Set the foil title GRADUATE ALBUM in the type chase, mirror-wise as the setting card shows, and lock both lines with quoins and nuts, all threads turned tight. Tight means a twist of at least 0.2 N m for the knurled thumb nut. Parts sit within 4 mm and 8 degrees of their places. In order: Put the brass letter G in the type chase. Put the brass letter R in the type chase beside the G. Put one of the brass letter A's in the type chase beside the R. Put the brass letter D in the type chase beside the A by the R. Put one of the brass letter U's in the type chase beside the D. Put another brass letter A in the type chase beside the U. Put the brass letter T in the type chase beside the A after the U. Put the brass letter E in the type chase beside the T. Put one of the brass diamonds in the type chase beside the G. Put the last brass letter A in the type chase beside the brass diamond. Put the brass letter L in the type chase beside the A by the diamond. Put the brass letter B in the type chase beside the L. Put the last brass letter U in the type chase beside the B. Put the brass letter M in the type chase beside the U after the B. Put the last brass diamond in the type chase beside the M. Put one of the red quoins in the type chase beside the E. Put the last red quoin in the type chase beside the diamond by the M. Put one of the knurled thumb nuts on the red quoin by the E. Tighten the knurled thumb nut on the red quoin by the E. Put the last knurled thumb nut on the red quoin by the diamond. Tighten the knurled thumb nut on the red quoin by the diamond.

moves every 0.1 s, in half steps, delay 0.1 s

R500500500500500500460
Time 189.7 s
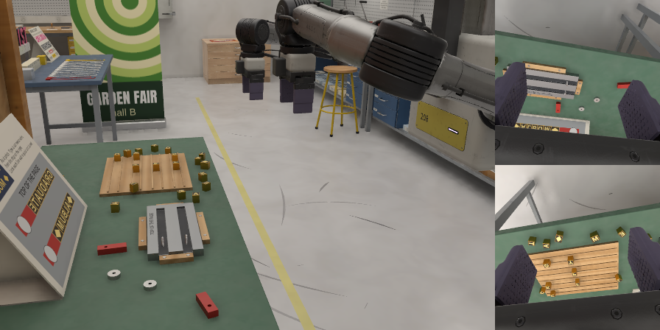C520 R501578613500600500520500402094e559545670 L524563509500600500520500402094e556528435

R501508506500500500460
R504520519500500500460
R508542539500498500500
R511566560500498500460
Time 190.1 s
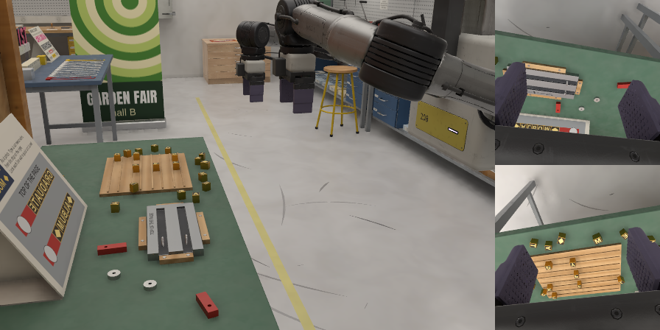C520 R502582615500600500520500402087e560546671 L524563509500600500520500402094e556528435

R513588577500496500460
R515600588500496500460
R516604594500496500500
R517604596500496500500
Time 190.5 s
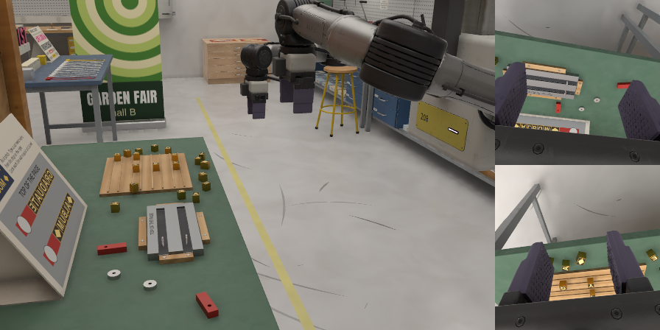C520 R505601633500600500523500403051e571553677 L524563509500600500520500402094e556528435

R516600590500496500500
R513594577501496502500
R511576556
R505554529500498500500
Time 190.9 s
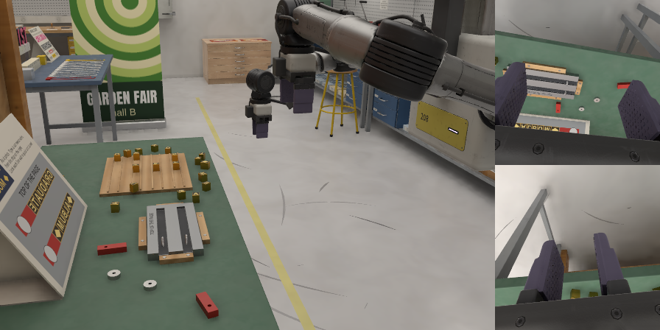C520 R508622651500600500526500403034e581557681 L524563509500600500520500402094e556528435

R500530509
hold
hold
R500500500
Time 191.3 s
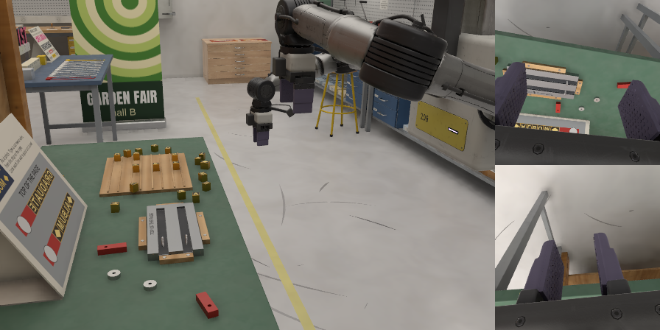C520 R508628653500600500527500404034e581558681 L524563509500600500520500402094e556528435

hold
B501500500
B507500500
B518500500
B531500500
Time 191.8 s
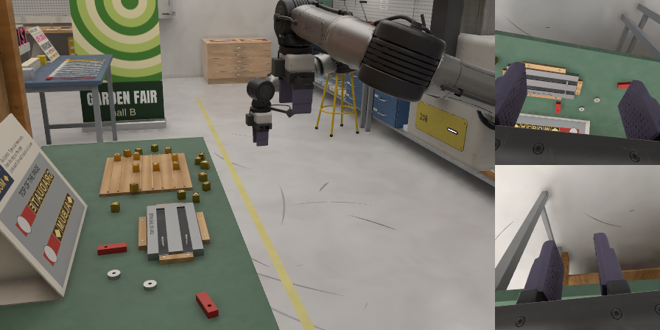C520 R507628653501600500527500404034e580558681 L523563509500600500520500402094e555528435

B542500500
B552500500
B558500500
B562500500
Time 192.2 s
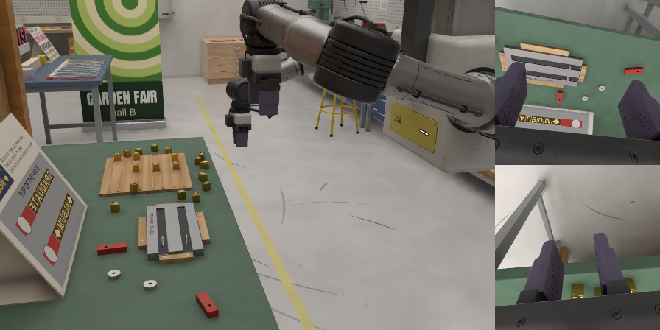C520 R488628649500600500527500404034e564558678 L503563505500600500520500402094e538528431

B564500500
B564501500
B561501500
B555500500
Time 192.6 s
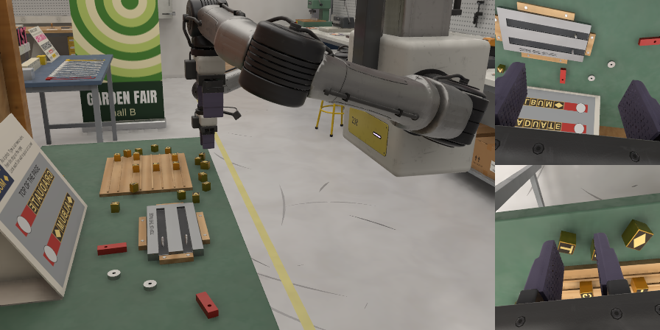C520 R460628643500600500527500404034e537558672 L476563499500600500520500402094e511528425

B547499500
B538500500
B527501500
B515500500
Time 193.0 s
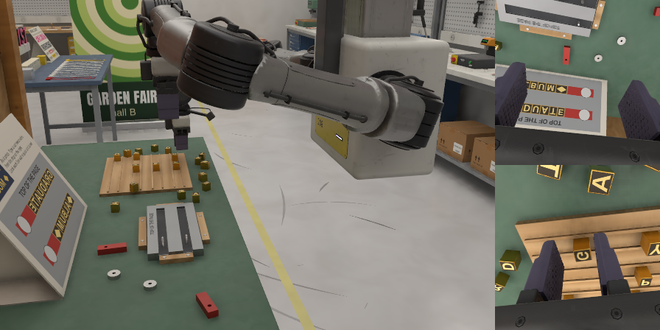C520 R441627639500600500527500404034e516558668 L457563495500600500520500402094e490528421

hold
hold
hold
hold
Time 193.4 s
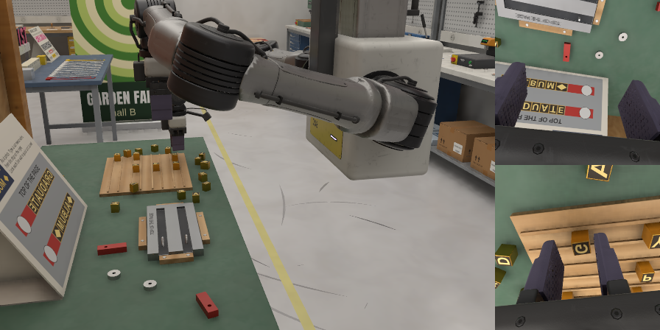C520 R440628639501600500526500404034e512558667 L455563495500600500520500402094e487528420

hold
hold
hold
hold
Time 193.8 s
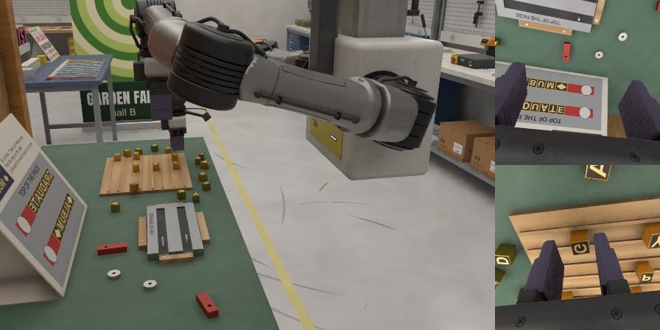C520 R440628639500600500527500404034e512558667 L455563495500600500520500402094e487528420

hold
hold
R500506500
R502514499
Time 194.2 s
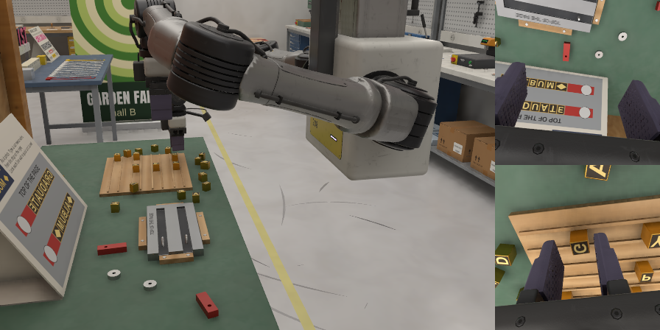C520 R439628639500600500527500404034e512558667 L455563495500600500520500402094e487528420

R502524499
R500530500
R500526500
R500516500
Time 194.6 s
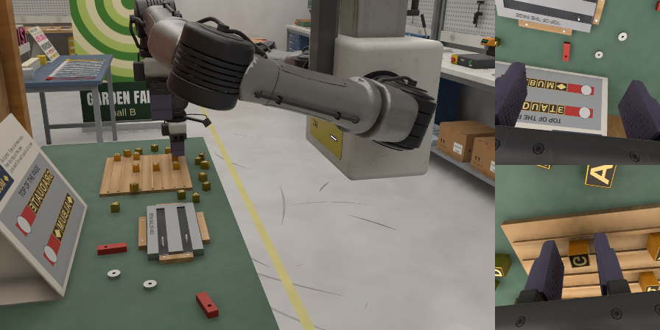C520 R440633639501600500527500404034e511559667 L455563495500600500520500402094e487528420

hold
R500502500
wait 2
R502500499500500500476
hold
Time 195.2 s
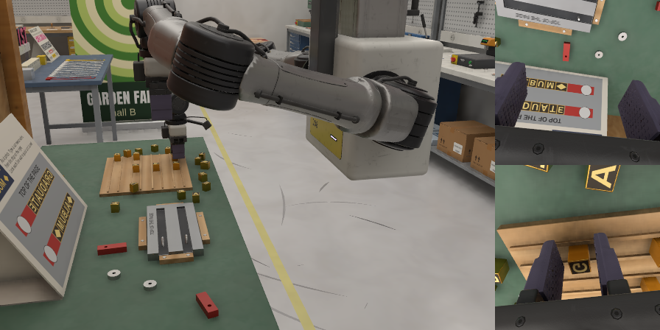C520 R440635638500600500527500404034e511559667 L455563495500600500520500402094e487528420

R500500500
hold
hold
hold
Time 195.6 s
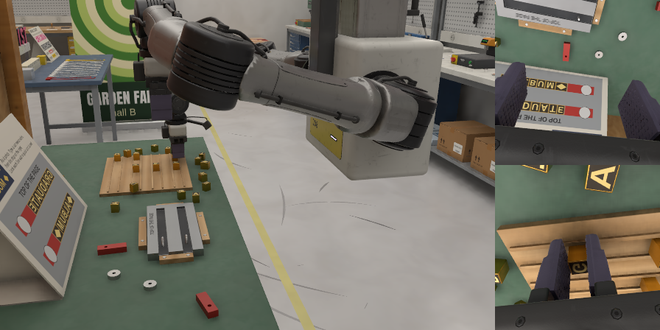C520 R440635638500600500527500404020e511559667 L455563495500600500520500402094e487528420

R500492500 L504500491
R500476500 L511502478
R500462488500504500500 L522502453
R500452472500510500500 L535502423
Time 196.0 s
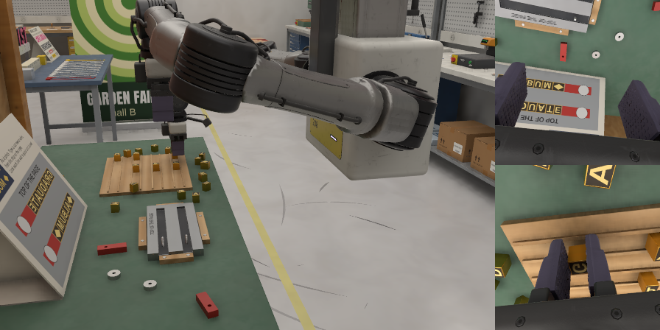C520 R440631638500600500526500404019e511559667 L457563492500600500520500402094e488528418

R503458443500520500500 L546504394
R504478408500532500500 L553506378
R504492388500542500500 L558506374e596522398
R504498383500548500500 L558506371e609518404
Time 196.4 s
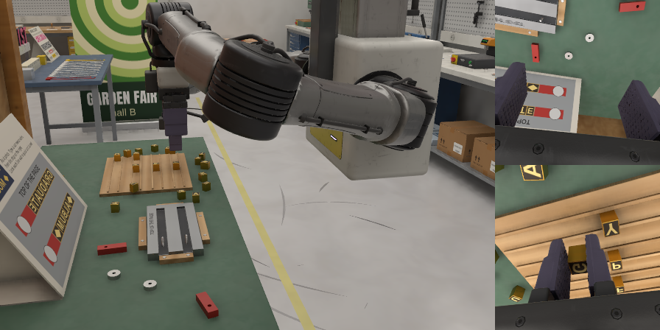C520 R440624623500600500508500400019e509558666 L467564469500600500520500402094e501532400

R505500385500552500500 L558506371
R505502387500556500500e432500465 L560506370
R505500390500558500500e428496458 L557506376
R504500392500558500500 L551504387
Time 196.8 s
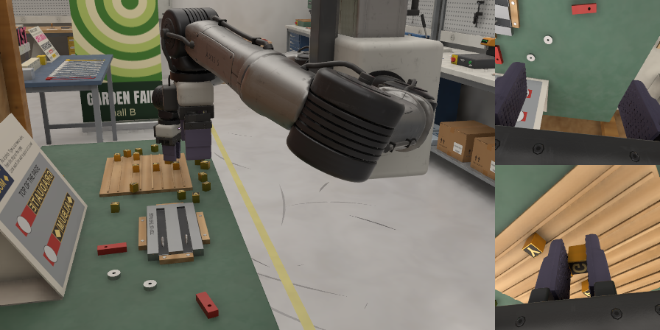C520 R441624599500600501469501405019e495559659 L479565441500600500520500402094e526537380

R504500392498560501500 L541504409
R504500392498560501500 L528504439
R503500391500560500500 L514502467
R504500388500558500500e428508424 L504500486
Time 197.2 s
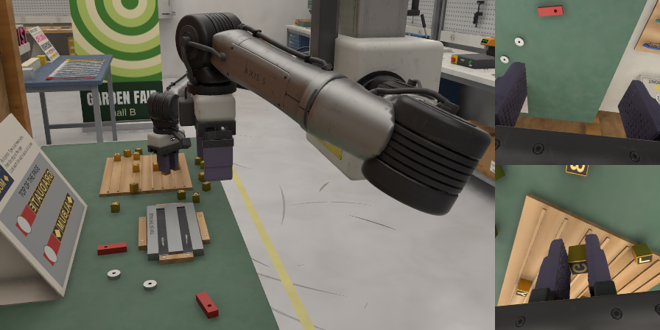C520 R442624575500600501431500428019e479560648 L487566424500600500520500402094e545543372

R505500387500556500500e430506416
R505498385498552501500e436506414
R504500388498548501500
R505504394500540500500
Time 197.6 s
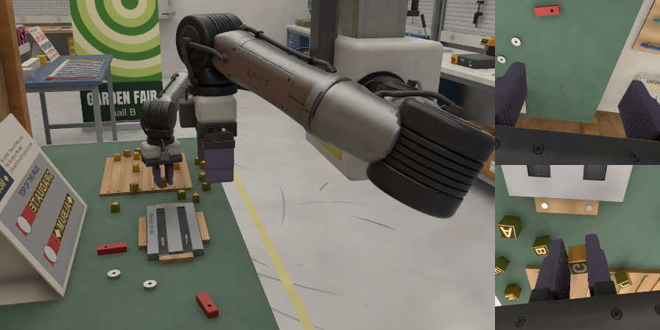C520 R443625550500600501408500461019e464562630 L487566423500600500520500402094e547544372

R503508416500530500500
R502514446498518501500
R501514474498508501500
hold
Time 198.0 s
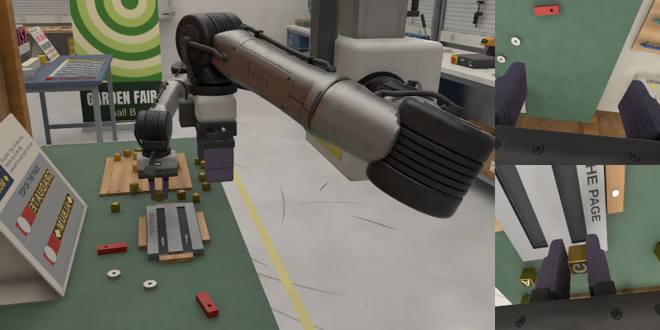C520 R443627534500600500402500479019e456565614 L487566423500600500520500402094e546544372

hold
L500500500
hold
R500504500
R501512497
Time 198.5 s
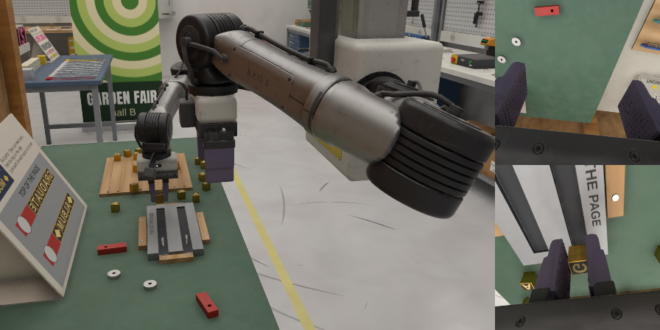C520 R443627534500600500402500480019e456566613 L487566423500600500520500402094e547544372

R501518497
R501522497
R500522500
R500518500
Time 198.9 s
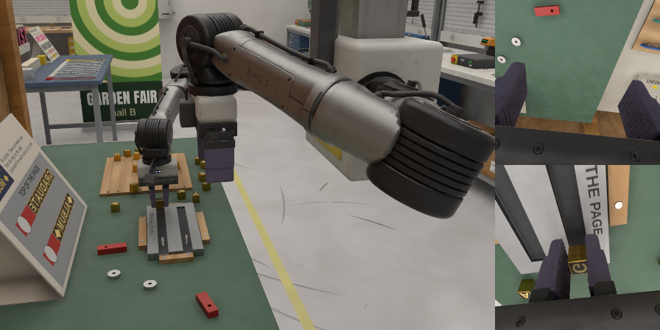C520 R443631534500600500402500480019e455568613 L487566423500600500520500402094e547544372

R499510503
R499506503e500496500
R498504505
hold
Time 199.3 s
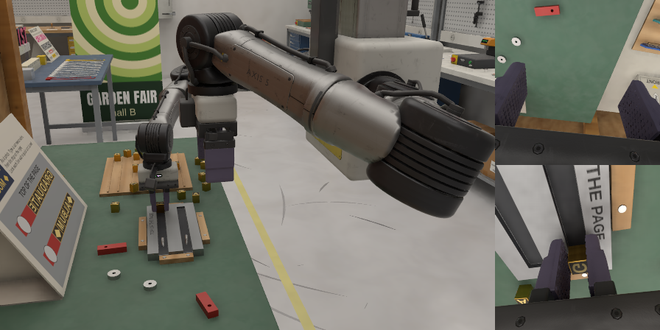C520 R443634534500600500402500479019e456569613 L487566423500600500520500402094e547544372

R499502503
hold
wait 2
R500500500499500498514
hold
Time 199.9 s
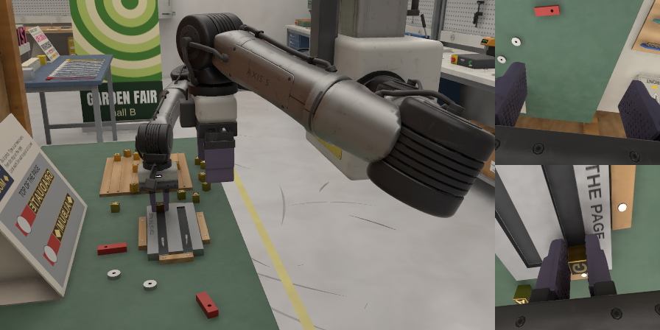C520 R443634535500600500402500480019e456569613 L487566423500600500520500402094e547544372

hold
hold
hold
hold
